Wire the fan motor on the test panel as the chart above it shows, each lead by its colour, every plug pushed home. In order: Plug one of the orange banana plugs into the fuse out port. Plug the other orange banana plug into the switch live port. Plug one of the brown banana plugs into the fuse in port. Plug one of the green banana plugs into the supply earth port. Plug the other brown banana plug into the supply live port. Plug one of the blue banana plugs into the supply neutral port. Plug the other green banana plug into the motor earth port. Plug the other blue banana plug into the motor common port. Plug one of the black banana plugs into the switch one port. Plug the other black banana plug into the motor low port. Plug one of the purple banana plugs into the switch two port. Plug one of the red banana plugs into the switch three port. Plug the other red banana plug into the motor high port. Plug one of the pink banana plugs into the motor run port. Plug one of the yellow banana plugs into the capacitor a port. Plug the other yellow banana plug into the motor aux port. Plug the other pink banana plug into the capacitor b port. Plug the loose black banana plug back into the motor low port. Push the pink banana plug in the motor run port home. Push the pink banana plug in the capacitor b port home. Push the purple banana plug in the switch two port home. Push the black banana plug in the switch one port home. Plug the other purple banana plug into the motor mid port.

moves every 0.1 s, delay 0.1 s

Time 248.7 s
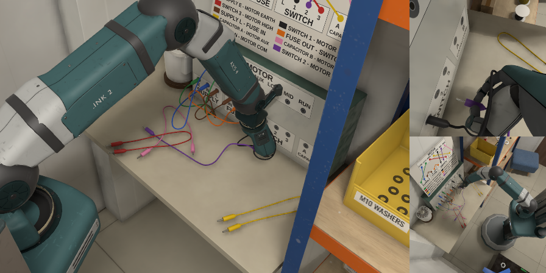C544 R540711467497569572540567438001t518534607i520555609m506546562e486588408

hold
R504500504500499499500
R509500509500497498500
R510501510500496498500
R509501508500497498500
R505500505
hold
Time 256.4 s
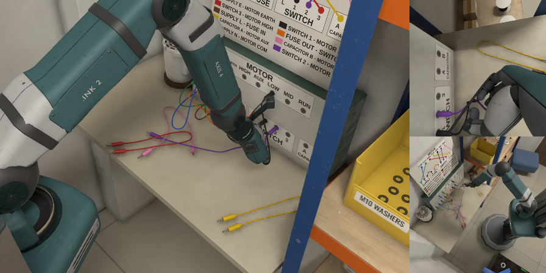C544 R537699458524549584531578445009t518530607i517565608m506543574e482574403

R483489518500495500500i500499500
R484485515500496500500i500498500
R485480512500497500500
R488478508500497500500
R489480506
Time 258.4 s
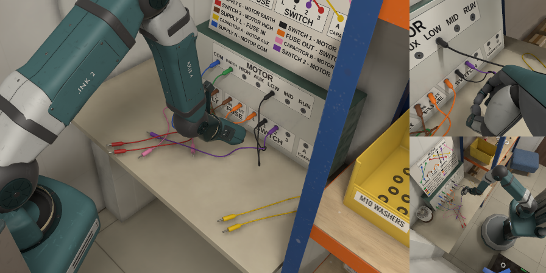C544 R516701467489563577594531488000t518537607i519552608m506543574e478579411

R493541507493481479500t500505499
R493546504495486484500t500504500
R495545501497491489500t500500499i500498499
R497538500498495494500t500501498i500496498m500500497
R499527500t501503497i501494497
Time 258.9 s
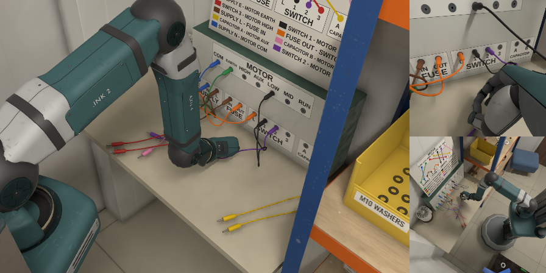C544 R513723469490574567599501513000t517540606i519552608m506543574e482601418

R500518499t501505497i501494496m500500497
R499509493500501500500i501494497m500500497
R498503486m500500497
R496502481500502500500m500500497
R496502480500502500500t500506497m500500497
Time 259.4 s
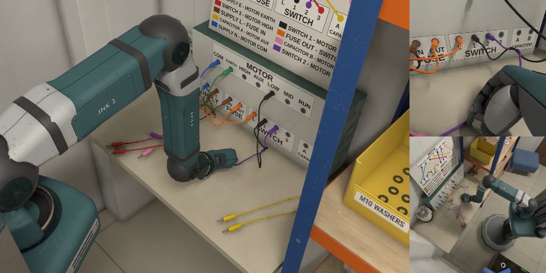C544 R512729465492574566599500513000t518539606i519550607m507544569e483605418

R495502479500503500500m500500497
R495501479m500500497
R495501479500503501500i501495497m500500497
R495502480500503501500m500500497
R495501480500503500500m500501497
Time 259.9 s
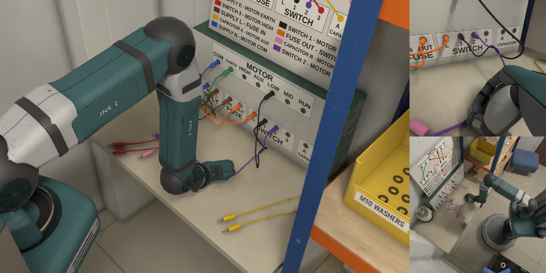C544 R511729455494574567600500509000t519539606i519550607m507544565e486605415

R495501479500503500500
R495501479500503500500
R495501479500503501500
R495502479500503501500
R496501480500503500500
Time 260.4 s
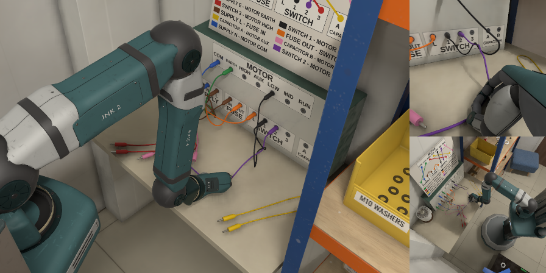C544 R509729445498574567600500504000t519539606i519550607m507545563e489605412

R495501479500503500500
R495501479500503500500
R495502479500503501500
R494502478499503501500
R494501477500504501500
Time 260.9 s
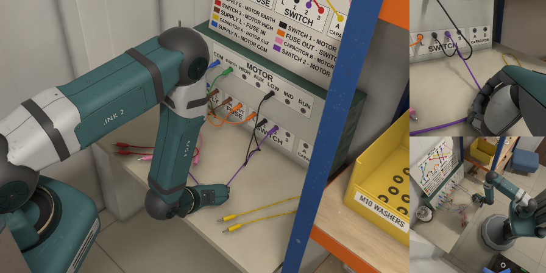C544 R507729435501574567600500499000t519540606i520550607m507545563e492606409

R494502477500504501500
R492502478500504501500
R494500482500503500500t499505497
R498493491
R500487497
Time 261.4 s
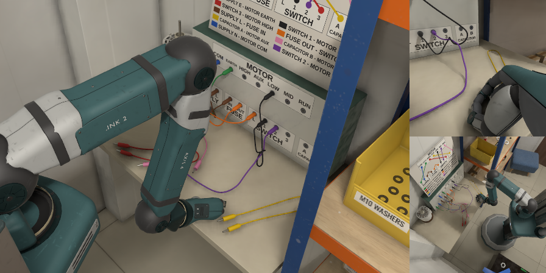C544 R505729426505574567600500493000t518540606i519550607m507545562e495608406

R500480499i501495497
R500478500
R500481500
R500486500t500504498i501497498m500500499
R500492500t500501499i500499499m500500501
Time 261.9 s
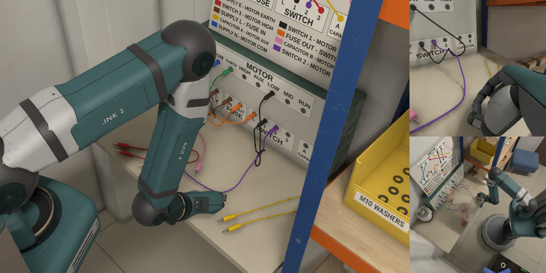C544 R505719425505574567600500493000t518540606i519550607m507545562e493598405

Rm500499503
Ri500499499m500499504
Rt500501499m500499504
hold
Rm500500502
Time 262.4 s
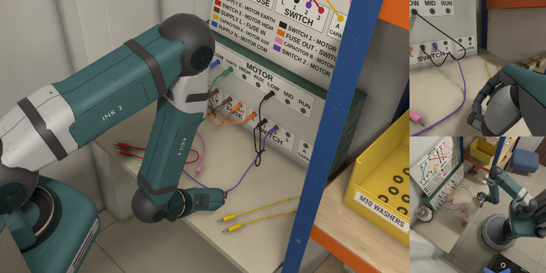C544 R505718425505574567600500493000t518539606i519551607m507544567e493597405

hold
hold
hold
R496497506497496500500t500500499i500500499m500500501
R491492513494491499500t500496500i499506500m500500502
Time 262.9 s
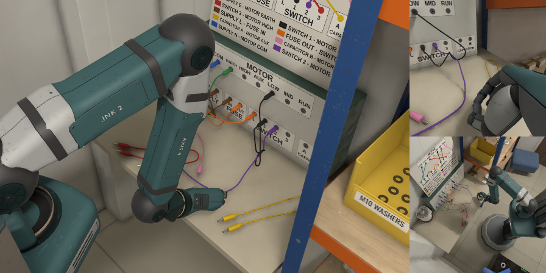C544 R505719425505574567600500493000t518539606i519551607m507544568e493596405

R485486523489485498500t500491502i499512501
R480484529486480498500t500490501i498513501m500500502
R474485535484476497500m500500502
R470489537485475496500m500500505
R467496538486475496500
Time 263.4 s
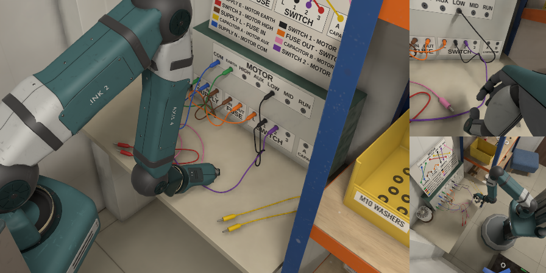C544 R493712440489589545595497530011t518529606i517565608m507544572e479580411

R467502536487476496500
R470504531489479497500i500499500
R475504525492483497500
R481503518494488498500
R487502512496492499500
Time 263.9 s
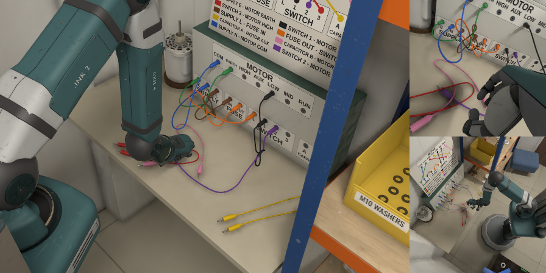C544 R480714452483595524580499560011t518529606i517565608m507544574e467577418

R492501506
R497500503500498500500
hold
hold
R493498503502501501500i500501500
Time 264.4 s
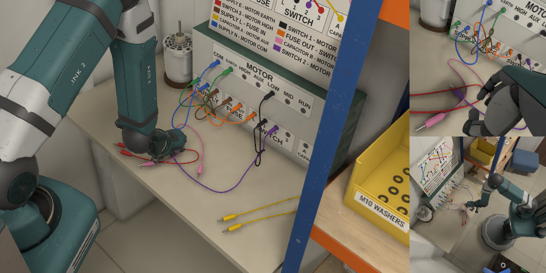C544 R478714454482596521577500564011t518529606i517565608m507544574e465577419

R484496506504501503500
R473495510506501504500
R465496514507500506500
R465504514506498505500
R469512512504497504500
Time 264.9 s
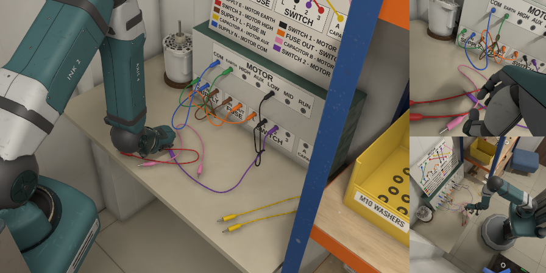C544 R464713460475592530577500564011t518529606i517566608m507544575e457578423

R477516509502497502500
R485514506501497501500
R492508503
R497502501500499500500
hold
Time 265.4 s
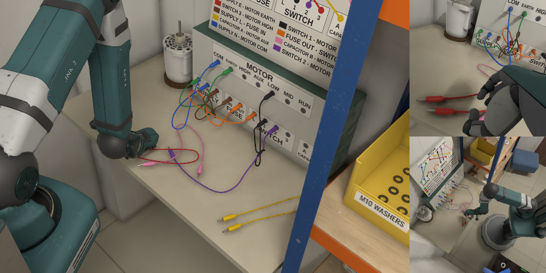C544 R457718462473591530574500567011t518529606i517566608m507544575e454584428

R500500500
R499501501
R495503504500498500500
R489506508500496500500
R482510513500495500500
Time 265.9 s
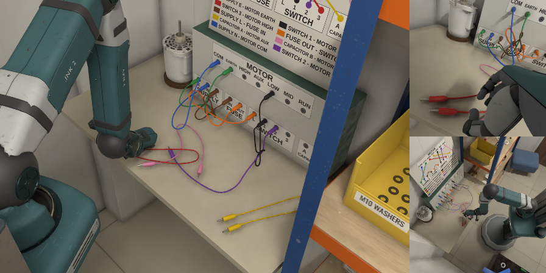C544 R455720464472591529572500569011t518529606i517566608m507544575e452585429

R479515516500494500500
R483519512500495500500
R489521507500497500500
R495518503
R498513501
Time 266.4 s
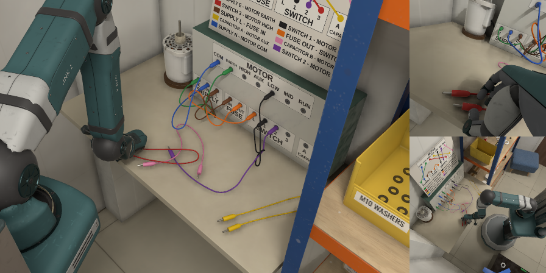C544 R448729469470591527567500574011t518529606i517566608m507544575e447594434

R500507500
hold
hold
Rt499499500
Rt499500500i500499500
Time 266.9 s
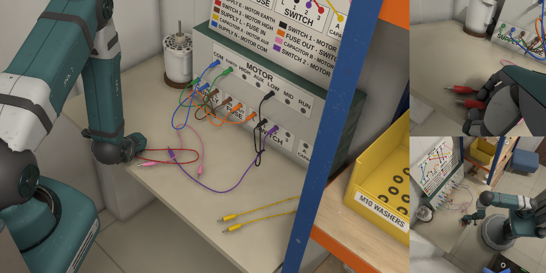C544 R448730469470591528567500574011t518528606i518565607m507544575e447595434

Rt499505500i500495500
Rt499505501
hold
Ri501495500
hold
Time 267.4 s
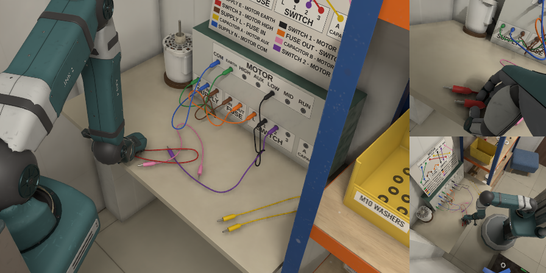C544 R448730469470591528567500574004t518533606i518560608m507544575e448595434

Rt500497500i501495500
Ri500498500
Rt500503499i500497499m500500499
Rt500508498i501494497m500500497
Rt500511496i501492495
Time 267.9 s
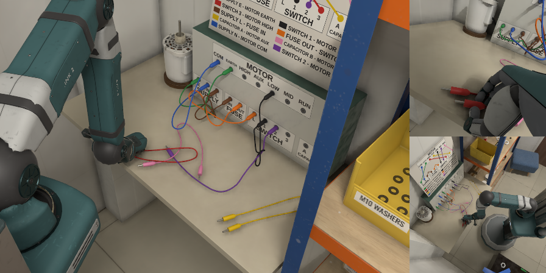C544 R448730469470591528567500574001t518534606i519557607m507544573e448595434

Ri502491496m500500497
Rt501509496m500500497
R500499499m500500497
R500495500t500509496m500500497
R500491500i500490495m500500497
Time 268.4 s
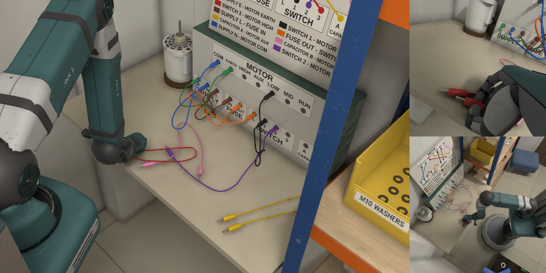C544 R448729469470591527567500574000t519535606i520556607m507544569e448595434

R500489500t500507497i500493497m500500497
R500488500t500504498i500496498m500500497
R500488500m500500497
R500491500
Rm500501498
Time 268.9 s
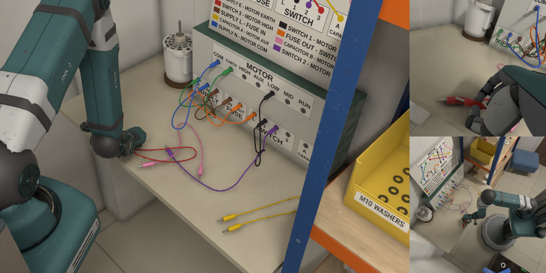C544 R448724469470591527567500574001t518534607i519556608m507544564e447589432

R500499500
hold
hold
R500493494
R501486487500501500500t500507497i501493497
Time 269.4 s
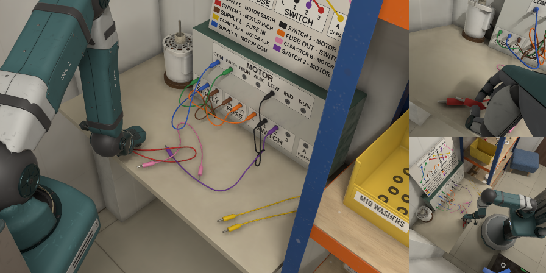C544 R448723468470591527567500574001t518534606i519556608m507545563e447588432

R503480477500502500500t501508496i502492496
R506478470500504500500t501509496
R512481466500506500500t501510495i502491495
R517488464500508500500t501512494i501490494
R521494464499509500500t501513493i501488493
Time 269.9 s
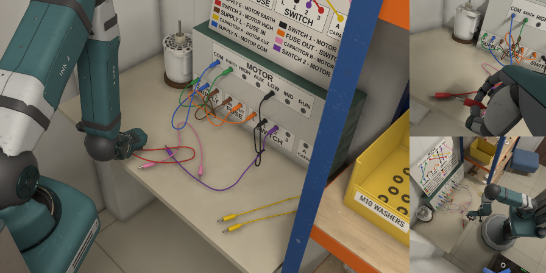C544 R453713453472591530573500568001t518535606i519556608m507545563e452579426

R524496465499510500500t502515492i502487492
R528498467500512500500t502516491i503485491
R531500469500513500500t502515492i502487492
R534501472500513500500t502516491i503485491
R535502474500513500500t502518489i503484489
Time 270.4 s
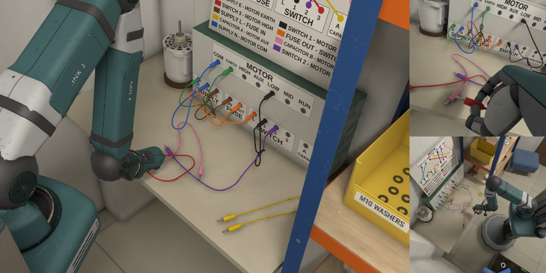C544 R467712437479591535586500551000t518535606i519556608m507545563e467580420

R537503476500513500500t502516491i503485491
R539503478500513500500t502518489i503484489
R541502481500513500500t502516491i503485491
R542502484500512500500t502518489i503484489
R540502487500511499500t502516491i503485491
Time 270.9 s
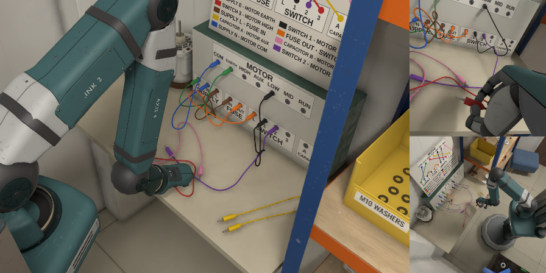C544 R487714428487591539595500530000t518535606i519555608m507545563e481581409

R536502488500509499500t502518489i504484489
R528501491499507500500
R519500493499504500500t502514492i503487492m500500499
R510500496t501510495i502491495m500501499
R504500498500501499500t501508496i502492496
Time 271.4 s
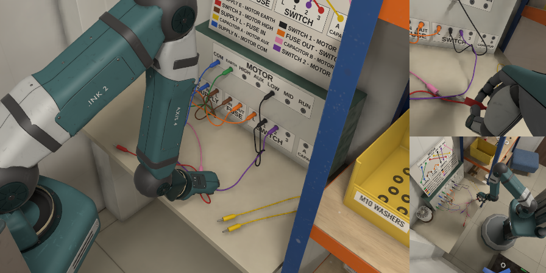C544 R500714424492591540598500520000t518535606i519556608m507545562e486580403

hold
hold
hold
R507500498500503501500
R516500495501507503500
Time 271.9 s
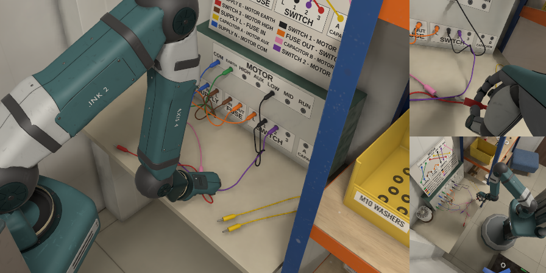C544 R501714424492591540598500518001t518535607i520556608m507546562e487580402

R528500492502512505500
R537499490503515506500
R544498490504518508500
R547497492505520510500t501511494i501490494m500499501
R547496499507523513500t501513493i501488493
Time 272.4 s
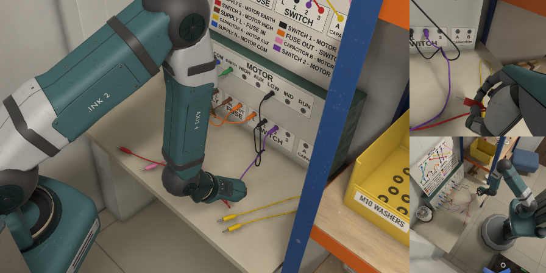C544 R520714421493587548599513491001t518535607i521556608m507546562e492577393

R546495507508525516500t502515491i501487491
R542493513508526518500t503517490i500485490
R538492517508526518500t503518489i503484489
R532493522507525517500t502519489i504483488
R526496527506524517500
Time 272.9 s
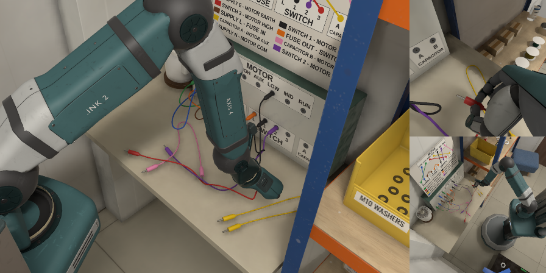C544 R540710430492577564577545454000t518535606i519555608m507545563e492576392

R520497533505524516500
R514499537504522515500
R511501541502518513500
R509503542501512510500
R506505538500505505500
